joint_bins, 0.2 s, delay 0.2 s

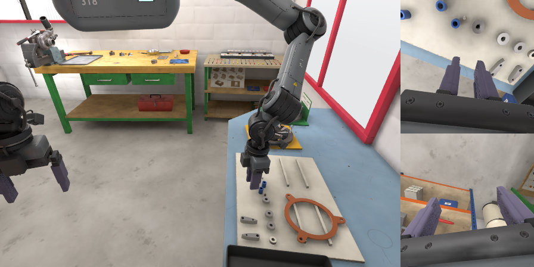R joints 65 56 -95 126 -77 -26 157, 308 -243 259, 0 0 -100, 0 100 0, 94. L joints 30 59 -77 102 -52 -34 17, 294 317 101, 0 0 -100, 98 -17 0, 26. Torso joints 617. Base. Camera 753 -5 613, -82 25 -52, 30 95 -1

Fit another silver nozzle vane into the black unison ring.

128 128 128 128 128 128 128 255 134 109 124 103 130 132 102 71 128 128 128 128
